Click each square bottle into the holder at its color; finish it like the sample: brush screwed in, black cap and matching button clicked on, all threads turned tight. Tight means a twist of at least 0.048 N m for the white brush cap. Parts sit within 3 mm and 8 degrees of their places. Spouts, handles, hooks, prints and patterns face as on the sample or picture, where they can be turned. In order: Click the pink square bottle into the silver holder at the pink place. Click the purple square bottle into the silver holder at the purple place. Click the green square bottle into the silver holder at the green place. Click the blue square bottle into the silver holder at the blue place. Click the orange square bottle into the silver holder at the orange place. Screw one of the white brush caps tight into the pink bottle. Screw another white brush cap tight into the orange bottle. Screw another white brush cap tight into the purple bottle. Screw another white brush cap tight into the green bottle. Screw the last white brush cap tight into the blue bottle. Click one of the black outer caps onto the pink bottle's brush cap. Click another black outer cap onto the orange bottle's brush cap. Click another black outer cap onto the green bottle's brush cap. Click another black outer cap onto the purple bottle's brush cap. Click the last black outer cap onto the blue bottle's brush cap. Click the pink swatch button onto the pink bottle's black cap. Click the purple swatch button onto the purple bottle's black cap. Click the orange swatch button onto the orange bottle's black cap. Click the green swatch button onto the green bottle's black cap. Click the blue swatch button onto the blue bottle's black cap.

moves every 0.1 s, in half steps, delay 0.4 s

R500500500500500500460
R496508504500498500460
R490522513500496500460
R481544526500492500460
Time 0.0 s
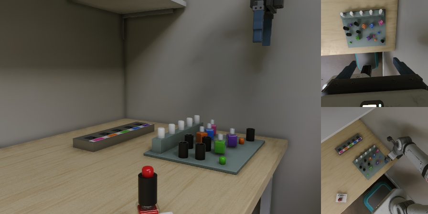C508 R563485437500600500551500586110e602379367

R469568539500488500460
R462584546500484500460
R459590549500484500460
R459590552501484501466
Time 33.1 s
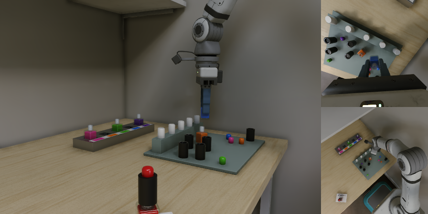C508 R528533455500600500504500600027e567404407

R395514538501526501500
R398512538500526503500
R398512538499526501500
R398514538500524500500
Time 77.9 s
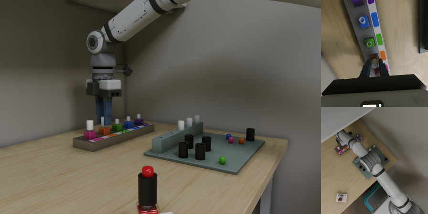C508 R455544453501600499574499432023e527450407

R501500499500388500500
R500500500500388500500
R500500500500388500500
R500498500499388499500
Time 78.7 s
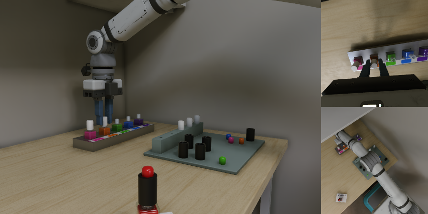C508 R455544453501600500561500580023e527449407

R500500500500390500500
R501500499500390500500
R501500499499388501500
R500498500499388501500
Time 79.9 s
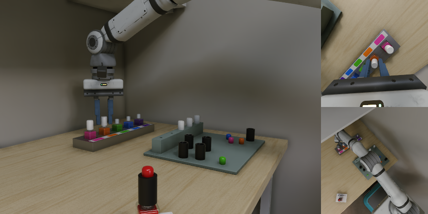C508 R455544453501600499406500465023e527450407

R501500499500500500496
hold
hold
R500500500500502500496
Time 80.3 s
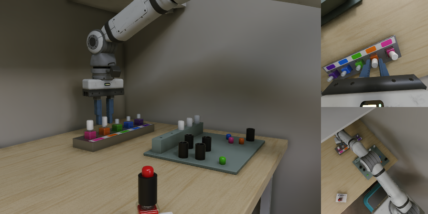C508 R455543453501600499422500438023e527449407

hold
R501500501500500500496
hold
R501500501500500500496
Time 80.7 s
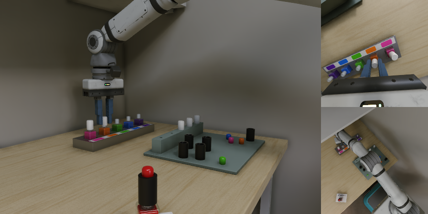C508 R455543453501600500421500438018e528449407

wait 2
R501502501500536500500
R501502501500574500500
R501504501500596500500
R501504501500608500500
R501504501501612499500
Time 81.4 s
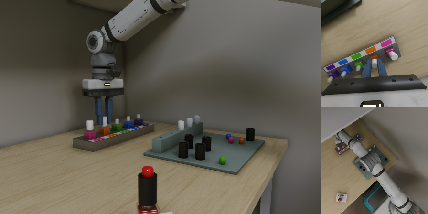C508 R455543453501600500420500441018e528449407

R501506501501612499500
R501506501500614500500
R501506501500614500500
R501506501501612499500
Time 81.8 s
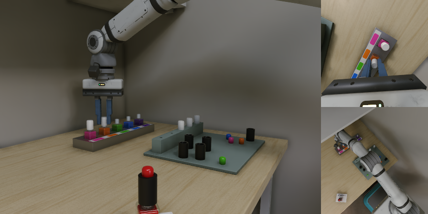C508 R455544453500600499400500509018e528449407

R501506501501612499500
R501506501500614500500
R501506501500614500500
R501506501499612499500
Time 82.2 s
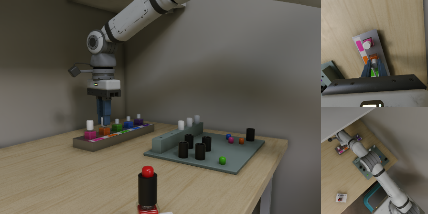C508 R455544453500600499432501573018e527449407

R501506501500612497500
R501506501501614499500
R501506501500614500500
R501506501500612500500
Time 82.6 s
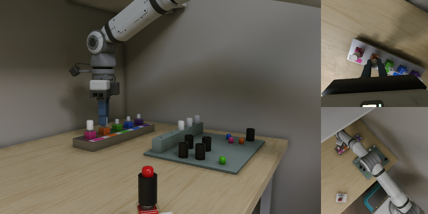C508 R455544453501600500518500598018e527449407

R501506501501612499500
R501506501501614499500
R501506501500614500500
R500506500500612500500
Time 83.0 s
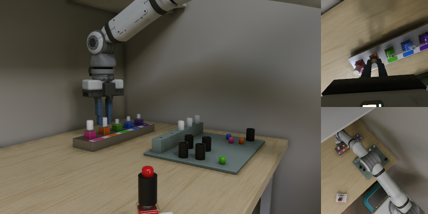C508 R455544453501600499585500553018e527450407

R500506500501612499500
R500506500500604497500
R500506500500594500500
R500504500500584500500
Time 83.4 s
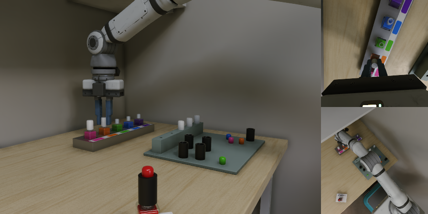C508 R455544453500600499596499474018e527450407

R500504500500576500500
R500502500500564500500
R499502499500552500500
R497502500500532500500
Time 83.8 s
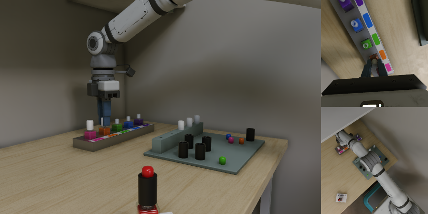C508 R455544453501600499554499416018e527450407

hold
hold
R500500500
hold
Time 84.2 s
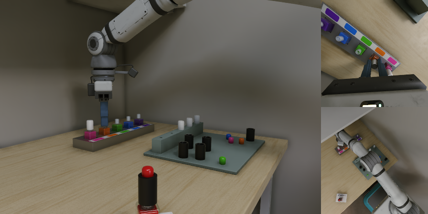C508 R455544453501600499514499401018e527450407

hold
hold
R500500500500500500510
R500500500500500500508
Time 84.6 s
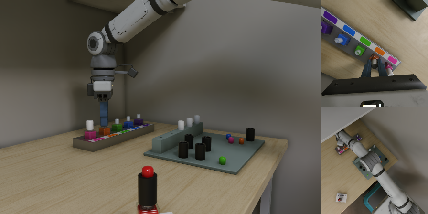C508 R455544453501600499512499401018e527450407

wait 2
R500498500
R500486500
R501470499
R513454498500496500500
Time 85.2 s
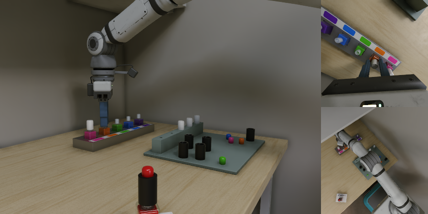C508 R455545453501600499512499401026e527450407

R530448498500488500500
R555462497500478500500
R578482496500468500500
R589498496500462500500
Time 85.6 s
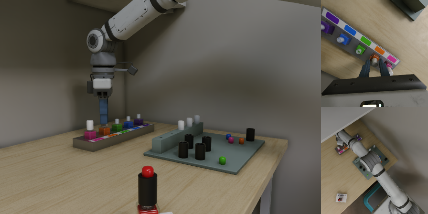C508 R455542453501600499512499401026e528448407

R590506495500460500500
R590508495500460500500
R589508496500460500500
R589508496499460499500
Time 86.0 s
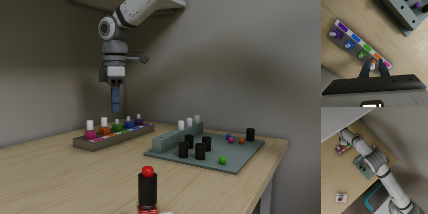C508 R466534453500600500528500404026e535433406

R590510495499462499500
R590510495501462499500
R588508495501462499500
R572506497500468500500
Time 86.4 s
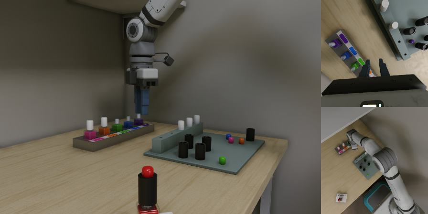C508 R483535452500600500552500414026e544420406

R554504498499476499500
R530502498499486499500
R510500498
hold
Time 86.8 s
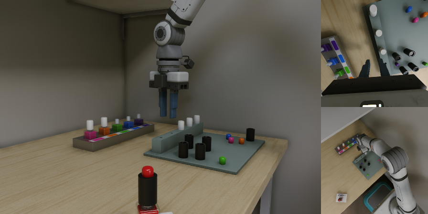C508 R505538450500600500576500435026e553412406

hold
R500514503
R500528503
R499534501
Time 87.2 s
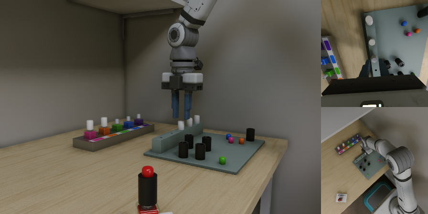C508 R512538450500600499584499445026e556410406

R500530500
R500516500
R500506500
R500500500
